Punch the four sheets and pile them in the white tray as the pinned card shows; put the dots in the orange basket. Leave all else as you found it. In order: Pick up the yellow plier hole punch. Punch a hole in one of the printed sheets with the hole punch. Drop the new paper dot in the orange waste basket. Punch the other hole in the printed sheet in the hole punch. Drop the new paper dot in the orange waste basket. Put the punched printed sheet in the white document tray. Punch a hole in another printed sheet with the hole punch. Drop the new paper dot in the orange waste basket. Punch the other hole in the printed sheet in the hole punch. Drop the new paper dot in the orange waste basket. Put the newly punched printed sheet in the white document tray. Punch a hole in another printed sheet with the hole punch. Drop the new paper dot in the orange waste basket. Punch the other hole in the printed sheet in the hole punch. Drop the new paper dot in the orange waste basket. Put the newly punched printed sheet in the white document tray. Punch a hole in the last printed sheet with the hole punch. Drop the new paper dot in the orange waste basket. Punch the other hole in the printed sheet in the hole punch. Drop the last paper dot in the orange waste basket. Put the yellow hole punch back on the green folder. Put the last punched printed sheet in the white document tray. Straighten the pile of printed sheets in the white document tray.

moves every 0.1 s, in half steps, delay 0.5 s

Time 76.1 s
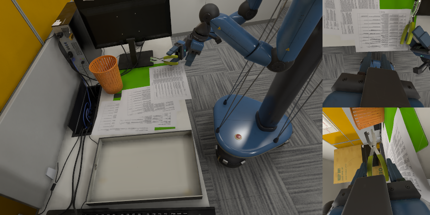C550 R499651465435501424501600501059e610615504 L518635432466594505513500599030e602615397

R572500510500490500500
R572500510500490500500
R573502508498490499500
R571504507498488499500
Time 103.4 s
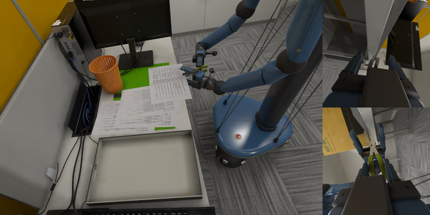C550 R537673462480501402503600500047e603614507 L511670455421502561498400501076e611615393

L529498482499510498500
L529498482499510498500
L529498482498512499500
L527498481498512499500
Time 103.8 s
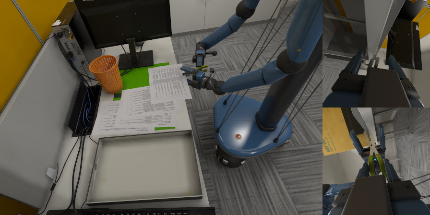C550 R537673462480501402503600500047e603614507 L512670455422502562498400502076e612615393

L526498483501510498500
L516498490501506498500
hold
L500500500
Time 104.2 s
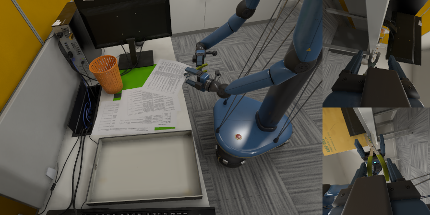C550 R537673462480501402503600500060e603614507 L519670451427504568497400503076e618614392

R500500500
hold
L500498500500500500460
L500498500500500500460
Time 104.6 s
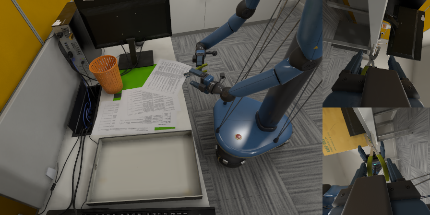C550 R537673462480501402503600500060e603614507 L524670447433505574496400504076e622613393

L500500500500500500460
hold
L500500500500500500460
L500500500500500500460
L500500500500500500464
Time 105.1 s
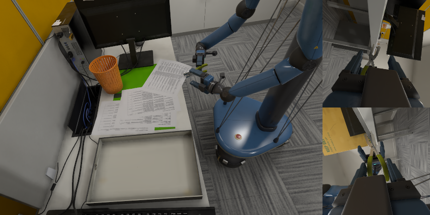C550 R537673462480501402503600500060e603614507 L524670447433505574496400504076e622613393

hold
hold
hold
L500498500498502501500
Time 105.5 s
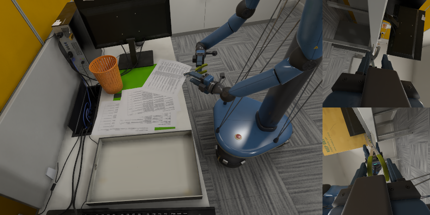C550 R537673462480501402503600500060e603614507 L524670447433505574496400504036e622613393

L505482504481508507500
L508464509460518513500
L508454509449522516500
L506454506445524517500
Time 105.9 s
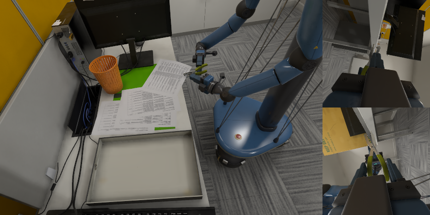C550 R537673462480501402503600500060e603614507 L524670448433505574496400504000e622613394

L506456506444524518500
L501458502444522518500
R506500502 L474458496445516517500
R511502504 L443462487447508515500
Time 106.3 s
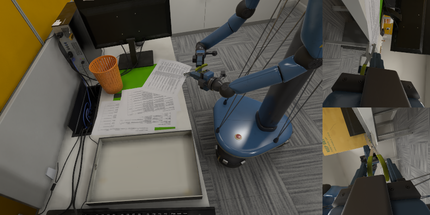C550 R537673462480501402503600500060e603614507 L525665449439517577504403524000e627612393

R518502503 L416464481450502514500
R525502501498500499500 L403468476452498513500
R531500501 L397468475454496513500
R535498502498502499500 L397468475455494516500
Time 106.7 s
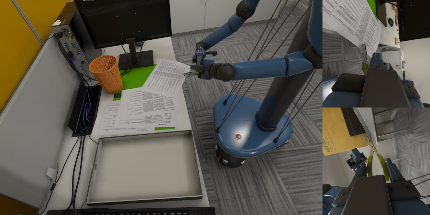C550 R537673462480501402503600500060e603614507 L525655450448543574522423560000e632610392

R537498501 L399466475456494514500
R536498498 L401466476459494512500
R523498499 L398466477465496512500
R508498500 L397464481471496512500
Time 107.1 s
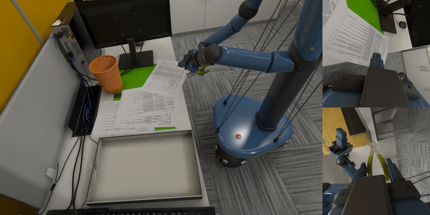C550 R542673463480501402504600500060e606615507 L506647445444562555529453583000e619614393

R500498500501500498500 L398464483478496510500
R500500500 L399466488487498509500
L398464492496500507500
L399464494500500506500
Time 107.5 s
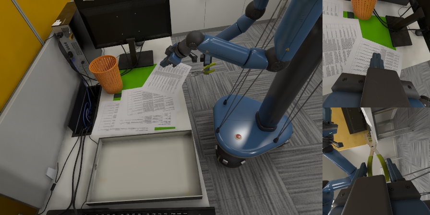C550 R550673463479500402504600499060e615615505 L484639439435570531528484595000e599615398

L399464494500500506500
L401466495502500507500
L406474500503500505500
L412482507
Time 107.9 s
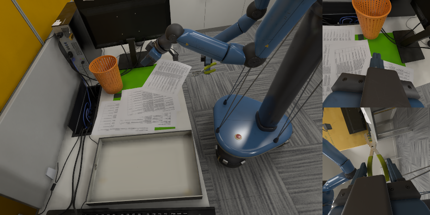C550 R550673463479501402505600500060e616615504 L461632435430569520527500596000e579612404

L421490513501500502500
L430500518
L435504520
L437506521
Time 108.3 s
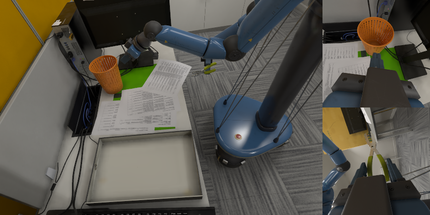C550 R550673463479501402505600500060e616615504 L436624434427565520527500596000e555601407

L460504515
L488502507
hold
L502500501
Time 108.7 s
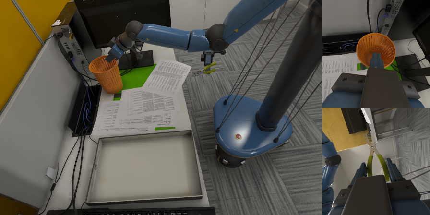C550 R550673463479501402505600500060e616615504 L421623437426564521527500596000e544593409

hold
L500500500500500500536
hold
hold
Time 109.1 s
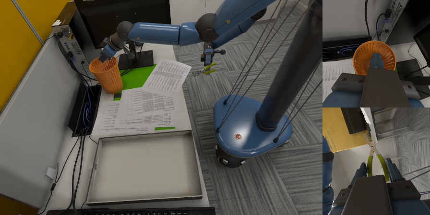C550 R550673463479501402505600500060e616615504 L413623439426564521527500596000e535583411

L502500501
hold
hold
hold
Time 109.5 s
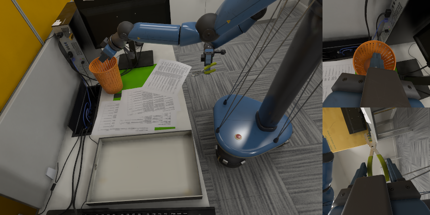C550 R550673463479501402505600500060e616615504 L413623439426564521527500596000e535583411

hold
hold
hold
L502498499
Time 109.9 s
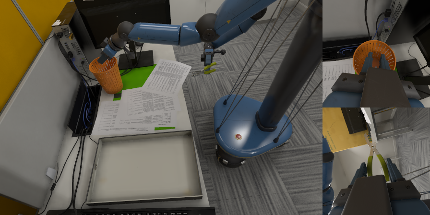C550 R550673463479501402505600500060e616615504 L413623439426564521527500596031e535583411

L530498490
L567498481
L590500473
L597498471
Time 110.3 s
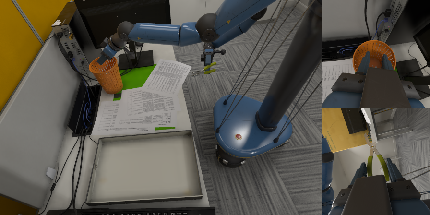C550 R550673463479501402505600500060e616615504 L413624439426564521527500596036e535583411

L601504479499498496500
L602512487499498491500
L601522498497498489500
L600530508496496484500
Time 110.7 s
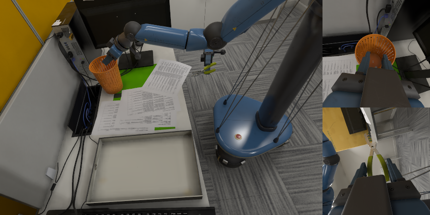C550 R550673463479501402505600500060e616615504 L425623436426564521527500596036e547595408

L601532512496496480500
L602532515496496480500
L600532514496496480500
L600534514494494479500
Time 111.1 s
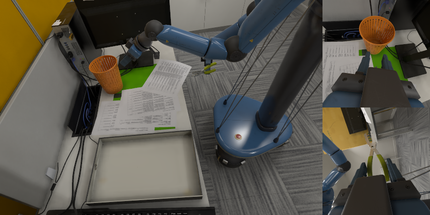C550 R550673463479501402505600500060e616615504 L445625433429567519526500597036e561605406

L602534515496494480500
L602534515496496480500
L603534513496496480500
L602532515496496480500
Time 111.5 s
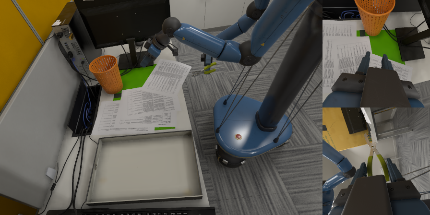C550 R550673463479501402505600500060e616615504 L467632436438577515523499597036e575611405

L602532515496496480500
L604534515496496478500
L603532513496496478500
L601530512496496480500
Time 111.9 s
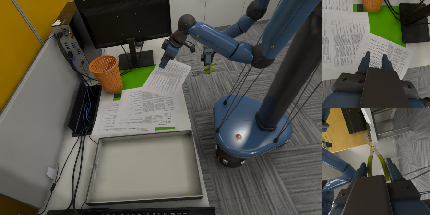C550 R550673463479501402505600500060e616615504 L489639439450586510519499598036e587614403

L576524511496496486500
L534512504498498493500
hold
hold
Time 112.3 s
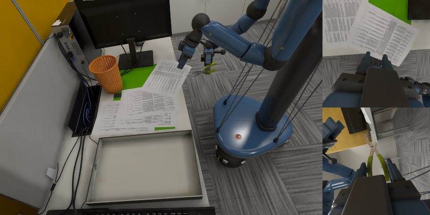C550 R550673463479501402505600500060e616615504 L512646443463593507515499599036e598615400

hold
hold
R522498509499506502500 L465506525501510498494
R544500520501510502500 L430512550499522498500
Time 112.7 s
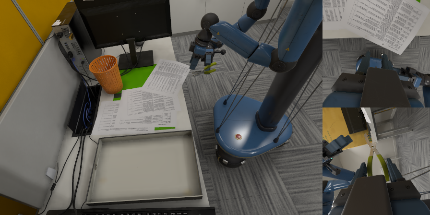C550 R550673463479501402505600500060e616615504 L525650444470595504513500599036e604615396

R553500525502512501500 L417514558499526498500
R548500527502514501500 L417514558499526498500
R536502538499514502500 L420514555499526498500
R522502551499514502500 L420514555501526498500
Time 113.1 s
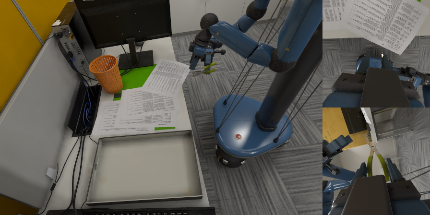C550 R550673463478501402504600500060e616615504 L524651445471596504514500599036e604615396

R504504562500514500500 L418516556501526498500
R488504567500512500500 L418516556499526498500
R479504569500512500500 L423520554499524498500
R479504563500510500500 L431526548500522500500
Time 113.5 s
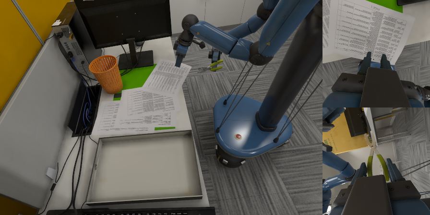C550 R561673470468502405504600501060e628615499 L505654458475596508533501594030e588614407

R486502538500506500500 L458540529500514500500
L484552510
R500498500 L499546502
L502528499
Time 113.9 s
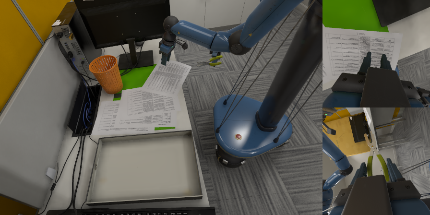C550 R561674483459502409503600500060e625615497 L487658469479597512551500586030e569606418

L500512500
L500504500
hold
R500500500
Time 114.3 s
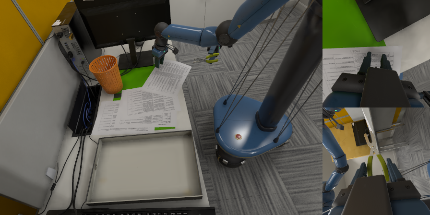C550 R559675490455502411504600500060e621615501 L479668475481597513558500581030e558598425

L501504496
L499504475500492500500
L498504451500480500500
L497504441500472500500
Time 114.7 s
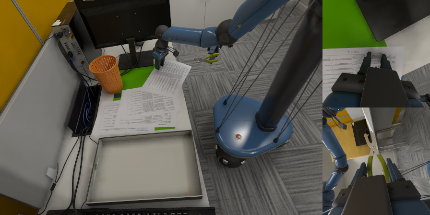C550 R559675490455502411503600500060e621615501 L479670475481597514558500582030e557598425

L493504435500468500500
L488504442500466500500
L484504451498466499500
L478504464498466499500
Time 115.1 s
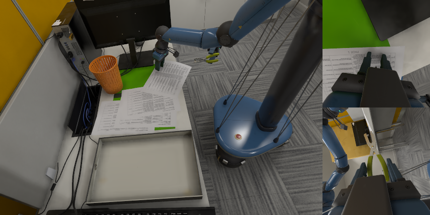C550 R559675490455502411503600500060e621615501 L479670471480597513554500584030e558599424

L475504473500466500500
L484504485500480500500
hold
L499504496500498500500
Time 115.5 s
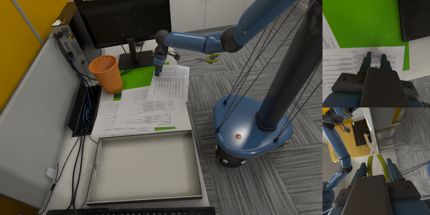C550 R559675490455502411503600500060e621615501 L477670459477597508533500595030e561602418

hold
hold
L502496499
L502484499
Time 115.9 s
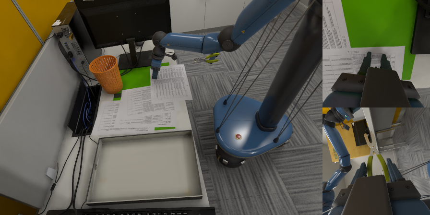C550 R559675490455502411503600500060e621615501 L473670454476597504515500599030e559601418

L502460499
L511442497
L540448491
L571464486499500502500
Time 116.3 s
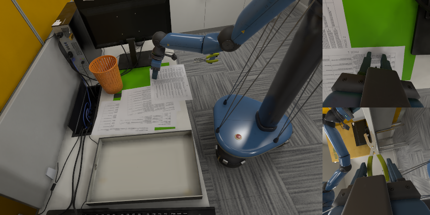C550 R559675490455502411503600500060e621615501 L473670454476597504514500599030e558601418

L589476483
L594482481499500502500
L594486481499498502500
L596486481501498502500
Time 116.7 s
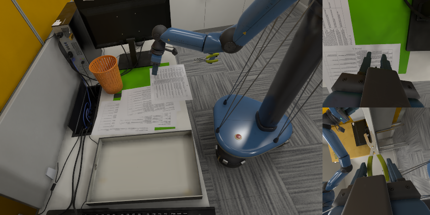C550 R559675490455502411504600500060e621615501 L475660454476597504514500599030e560602417

L596486481
L594486481499500502500
L594486481499500502500
L587486483
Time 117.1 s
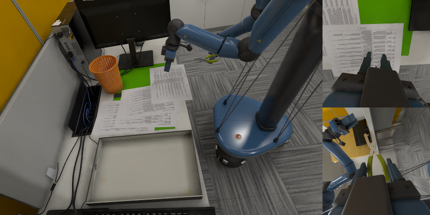C550 R559675490455502411503600500060e621615501 L494655450474596504514500599030e577610411

L554492489500500500500
hold
L500502500
hold
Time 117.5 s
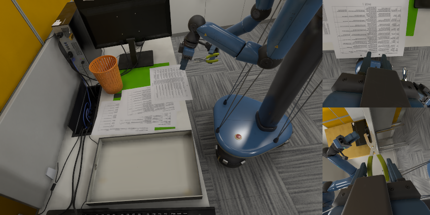C550 R559675490455502411503600500060e621615501 L515652446471596504513500599030e594615403

hold
hold
L503504497487520509530
L504510495472538516500
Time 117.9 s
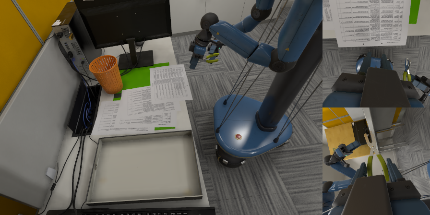C550 R559675490455502411503600500060e621615501 L525650445471596504513500599030e604615397

L504514495468544517500
L502512494469546518500
L502510494469546518500
L502510494468544517500
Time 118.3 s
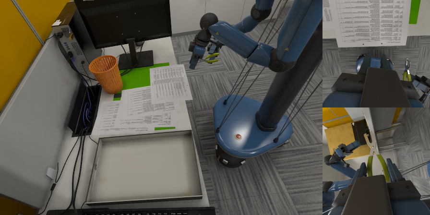C550 R559675490455502411503600500060e621615501 L524650444470595503515501599030e603615397

L501512496469544518500
L501512496469544518500
L503510497469544518500
L502510499469546518500
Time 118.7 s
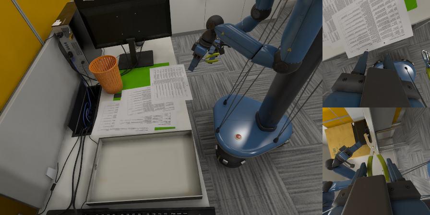C550 R559675490455502411504600500060e621615501 L525653443457590493546528584055e606615394

L502510499469546518500
L502512499469542520500
L494526498471536527500
L488540498477528533500
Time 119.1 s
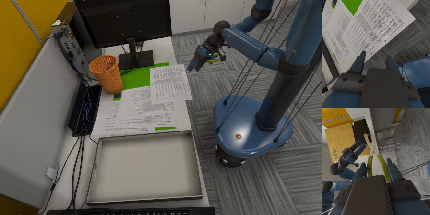C550 R559675490455502411504600500060e621615501 L525656442443581489564553555060e610615389

L482548499487516536500
L475548499496506534500
L470532501499502523500
L468516501498500512500
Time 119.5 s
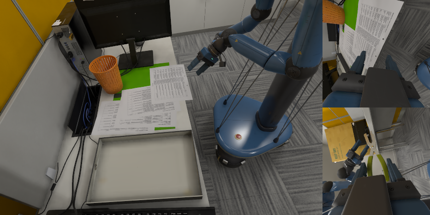C550 R559675490455502411503600500060e621615501 L525658442428569492567572517060e614614382

L467506498500500506500
L470502497501500504500
L482500499
hold
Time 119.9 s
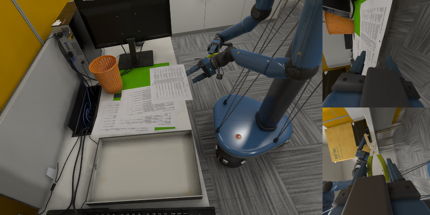C550 R559675490455502411504600500060e621615501 L521669442413548494548588503060e613613381

hold
hold
L501500498500500500460
L501500498500500500460
